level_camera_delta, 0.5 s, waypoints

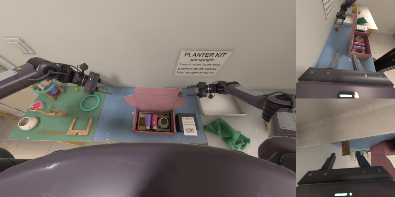R 313 622 452, -85 49 22, -25 0 -97, 66. L -210 446 338, 82 57 2, 3 1 -100, 40. Base. Head 0 58. Camera 685, 0 85 53, 100 0 0

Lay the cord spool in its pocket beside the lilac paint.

R472512506500500500500 L500500500 B500500500
